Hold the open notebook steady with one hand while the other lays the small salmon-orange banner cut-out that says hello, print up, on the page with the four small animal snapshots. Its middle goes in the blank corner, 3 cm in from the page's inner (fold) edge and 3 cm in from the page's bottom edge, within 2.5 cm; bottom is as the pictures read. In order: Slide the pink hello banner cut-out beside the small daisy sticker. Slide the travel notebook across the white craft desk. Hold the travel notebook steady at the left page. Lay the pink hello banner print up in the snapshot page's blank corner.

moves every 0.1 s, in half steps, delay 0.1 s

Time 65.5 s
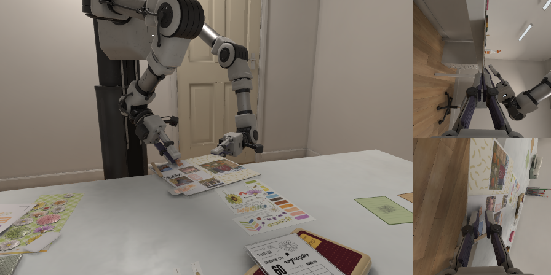C516 R476569445560559446543419460012e483479441 L507575469445504417498400497001e524502545

R478486522
R474476524500500500512
R480466520
R487464511
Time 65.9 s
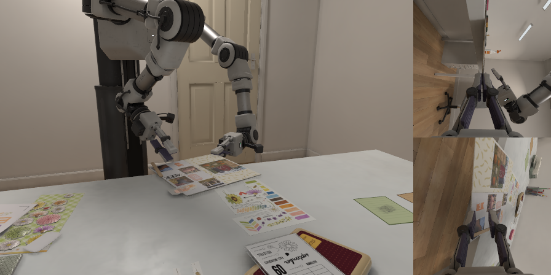C516 R472567449560559446543419460026e483481442 L507575469445504417498400497001e524502545

R495476506
hold
hold
hold
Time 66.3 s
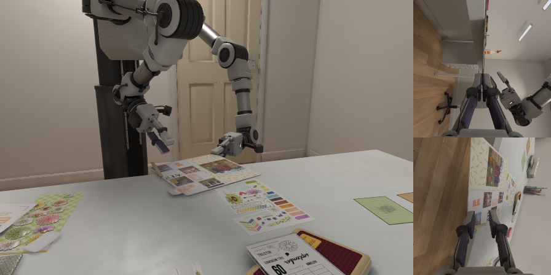C516 R470562450560559446544419460026e483479441 L507575469445504417498400497001e524502545

R517500489500504502494
R538502473502506504487
R561504459504510506500
R574504450506510505495
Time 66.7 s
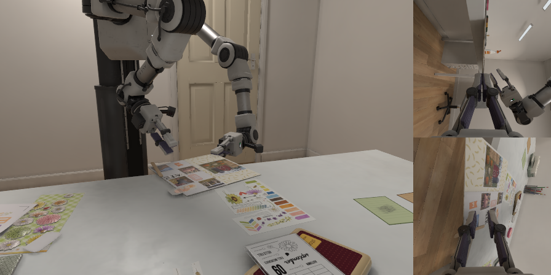C516 R474563447558560445543420458014e484475441 L507575469445504417498400497001e524502545

R582504445506510505500
R582504445507510507493
R582506445507510507500
R582508445506510505500
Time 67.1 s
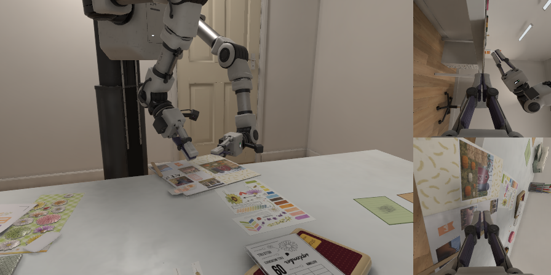C516 R491565435552565444543424452000e488459444 L507575469445504417498400497001e524502545

R578512447506510505500
R570514452506510505500
R555514463504510506500
R536514477504508504500
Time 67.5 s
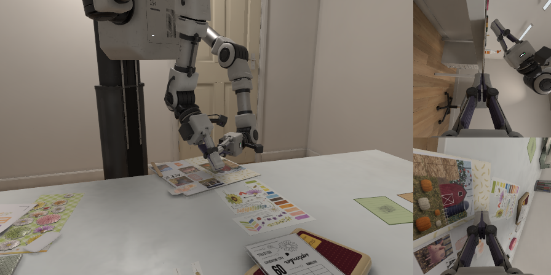C516 R508568423545569443542428445000e490452446 L507575469445504417498400497001e524502545

R515516491
R504516498
R498508502
hold
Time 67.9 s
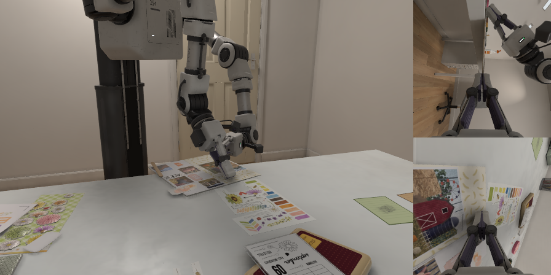C516 R513571419542571443541429443000e491454448 L507575469445504417498400497001e524502545

hold
R498506502 L500498502500500500519
hold
hold
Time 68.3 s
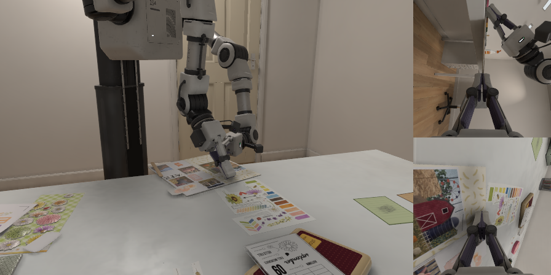C516 R513571419542570443541429443000e491454448 L507575469445504417498400497005e524502545

L500498504
L507496515
L519494531500500500506
L530484548
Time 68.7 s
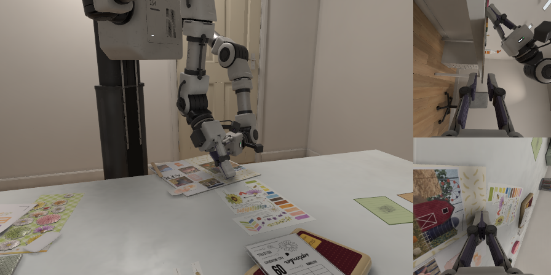C516 R513571419542570443541429443000e491454448 L507575470445504416498400497020e525501545

L539474563500500500503
R490506499 L544460567
R478506496 L541452565
R461506491 L530454552
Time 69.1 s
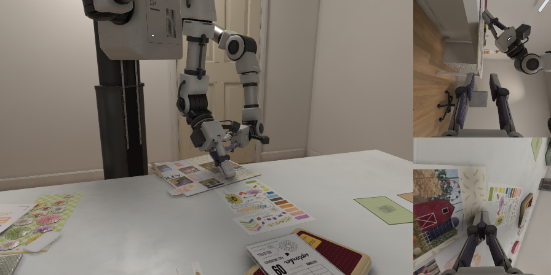C516 R512571419542570443541429443000e491454447 L515570482446504416498400496029e534493548

R447506486 L521460536
R438506483 L509476517
R436506483 L502490506
R436506483
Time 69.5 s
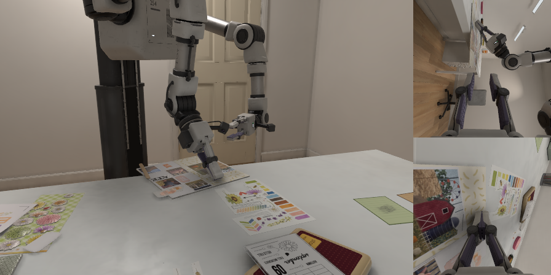C516 R503571416543570443541429443000e485455440 L521563490446504416498400496029e540483550

R434506483
R434506481
R434506483 L498498502
R439506485
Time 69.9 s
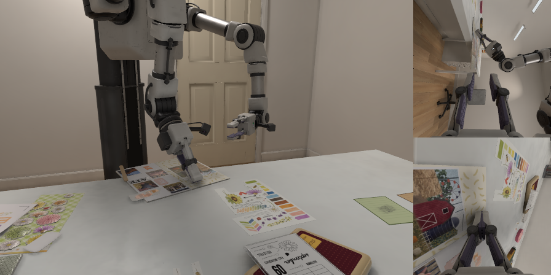C516 R491571413543570443541429443000e474456430 L521563490445504416498400497029e540484550

R443506487
R455506488
R467506493
R482506497
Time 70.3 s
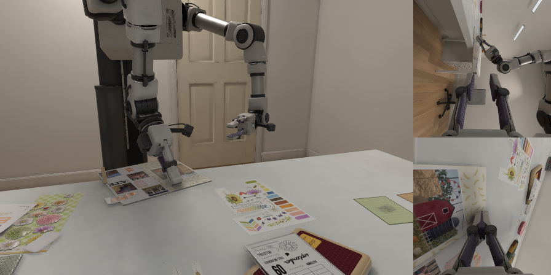C516 R480571410543570443541429443000e462457422 L520562490445504416498400497029e540484550

R490506501
R494506500
hold
hold
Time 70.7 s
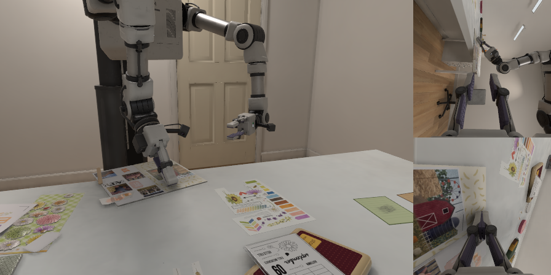C516 R478571409543570443541429443000e460457420 L521563490445504416498400497029e540484550

hold
hold
L498498500
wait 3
R497506488
R500506476500502502500
R505506457500506502500
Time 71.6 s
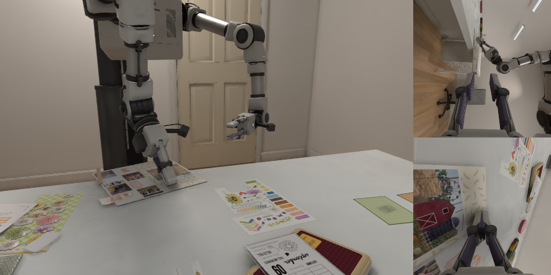C516 R478571408543570443541429443000e459457420 L520562490445504416498400497029e540484550

R508506445500508502500 L500500500
R511506435500512500500
R508506431500514500500
R506506429500516500500
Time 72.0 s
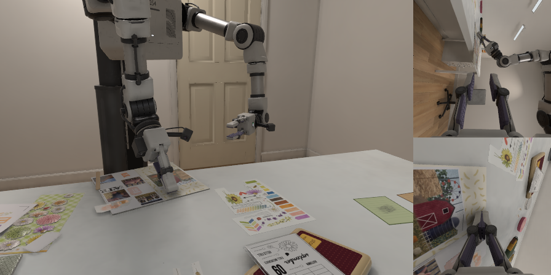C516 R480571398539570441538429441000e457455419 L520562490445504416498400497029e540484550

R506506429500514502500
R510506431500512502500
R512506431500508500500
R512506431
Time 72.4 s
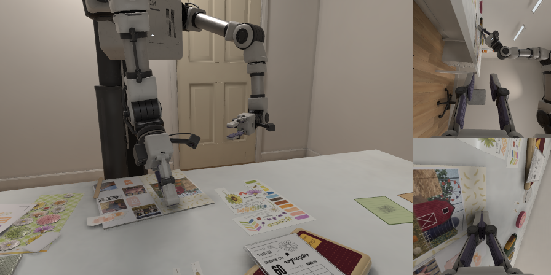C516 R482571383533571438533430437000e455455418 L520562490445504416498400497029e540484550

R513506433
R515506435
R515506435
R513506439
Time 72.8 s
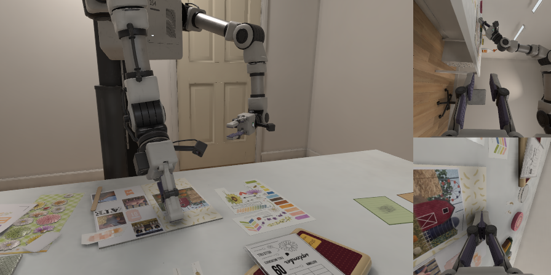C516 R485571369532571437531430436000e454457418 L520562490445504416498400497029e540484550

R512506447
R509506457
R504506472
R501506486
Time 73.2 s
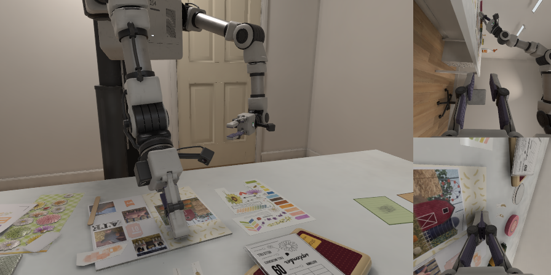C516 R488571357532571437531430436000e454460418 L520562490445504416498400497029e540484550

hold
hold
R498498500
R498488500500500500510
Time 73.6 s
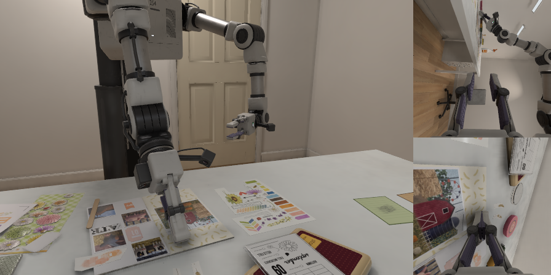C516 R489571355532571437531429437000e454461418 L520562490445504416498400497029e540484550

R496472504
R493454513500500500523
R486438527
R477428542500500500515
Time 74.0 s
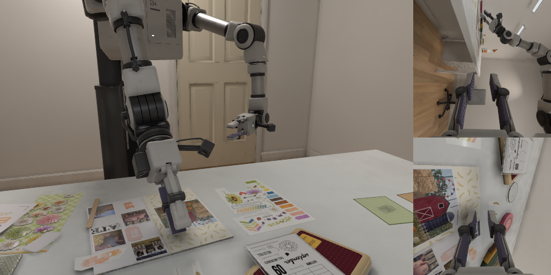C516 R488565356532571437531430436024e452455416 L520563489445504416498400497029e540484550

R471428557
R467436565500500500510
R464446569
R463454567
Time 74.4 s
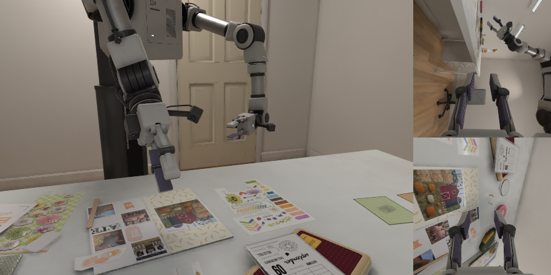C516 R482551368532571437531430436045e438440414 L520562490445504416498400497029e540484550

R471464559
R478474546
R486486527
hold
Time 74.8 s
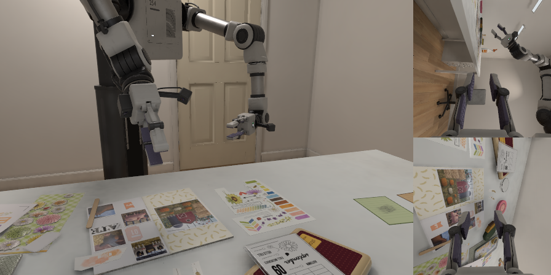C516 R477544379532571437531430436045e425435413 L520562490445504416498400497029e540484550

hold
hold
hold
hold
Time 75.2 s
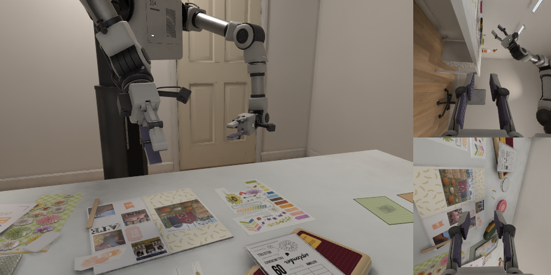C516 R476544380532571437531430436045e424435412 L520563489445504416498400497029e540484550

hold
hold
hold
hold
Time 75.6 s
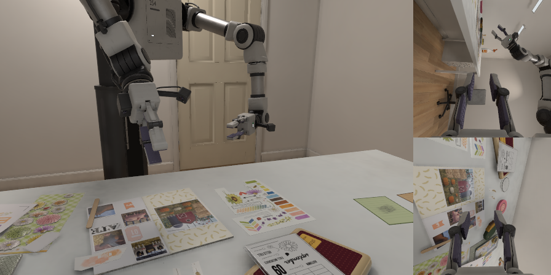C516 R476544380532571437531430436045e424435412 L520563489445504416498400497029e540484550

hold
hold
hold
hold
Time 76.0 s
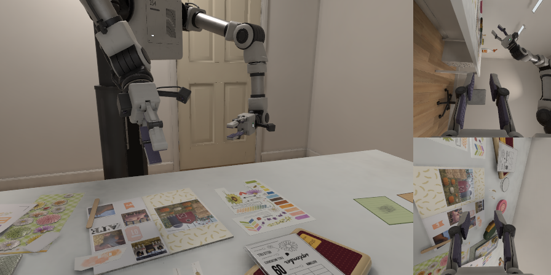C516 R476544380532571437531430436045e424435412 L520563489445504416498400497029e540484550

done
